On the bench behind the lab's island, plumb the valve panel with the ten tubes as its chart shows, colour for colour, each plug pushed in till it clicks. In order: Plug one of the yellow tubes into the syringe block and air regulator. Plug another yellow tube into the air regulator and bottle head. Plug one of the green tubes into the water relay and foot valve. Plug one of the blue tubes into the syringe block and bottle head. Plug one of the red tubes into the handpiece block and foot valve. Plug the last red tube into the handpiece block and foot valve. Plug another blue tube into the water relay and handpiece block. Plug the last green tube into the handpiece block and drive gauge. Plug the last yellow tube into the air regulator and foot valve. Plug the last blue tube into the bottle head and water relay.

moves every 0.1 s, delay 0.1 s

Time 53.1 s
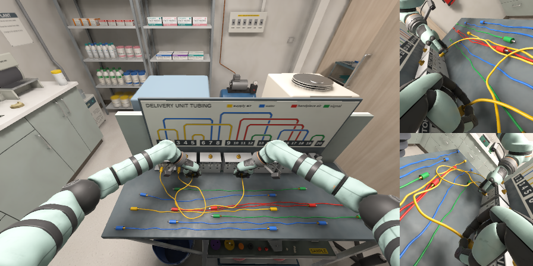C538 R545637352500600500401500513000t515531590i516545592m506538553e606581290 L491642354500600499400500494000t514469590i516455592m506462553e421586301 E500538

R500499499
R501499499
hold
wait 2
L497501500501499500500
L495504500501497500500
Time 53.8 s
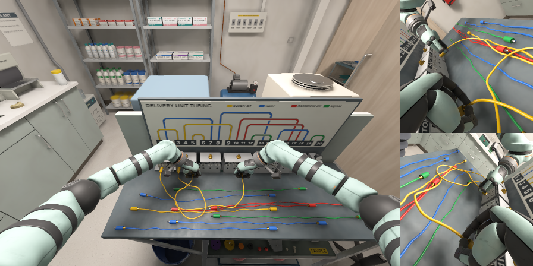C538 R546637352500600500401500513000t515531590i516545592m506538553e606581290 L491642354500600500400500494000t514469590i516455592m506462553e421586301 E500538

L496502501
L498499502
L500498502
L500499502
L499499503
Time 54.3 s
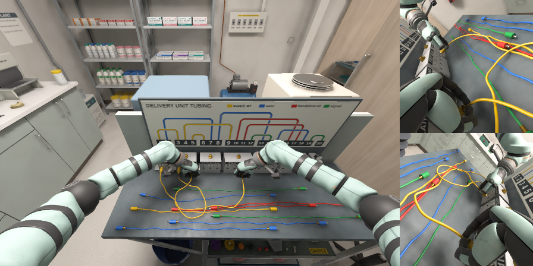C538 R546637352500600500401500513000t515531590i516545592m506538553e606581290 L490643356500600500400500491000t514469590i516455592m506462553e421587300 E500538

L499498503
L499498502
L500498502
L501497504
L501497506
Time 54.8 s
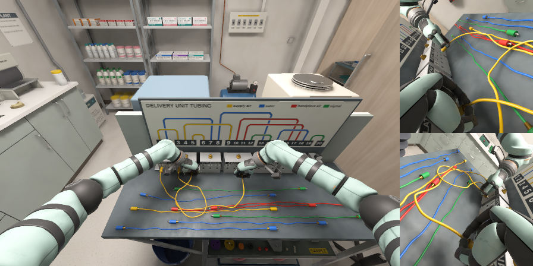C538 R546637352500600500401500513000t515531590i516545592m506538553e606581290 L490643358500600500400500491000t514469590i516455592m506462553e423586301 E500538

L500498508
L500498510
L499499512
L498499513
L498499511
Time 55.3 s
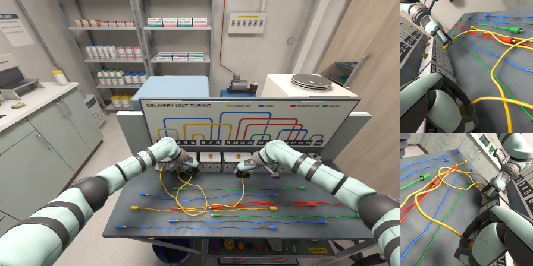C538 R546637353500600501401500513000t515531590i516545592m506538553e605581292 L490643362500600500400500492000t516470591i516456591m506462553e426586304 E500538

hold
hold
L496499509
L496499505
L496498501
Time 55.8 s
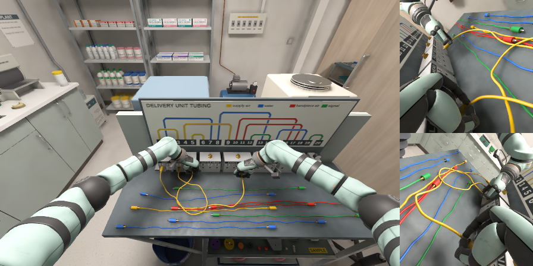C538 R546637353500600501401500513000t515531590i516545592m506538553e605582292 L490643362500600501400500492000t516470590i516456591m506462553e427585305 E500538

L497499501
hold
hold
hold
hold
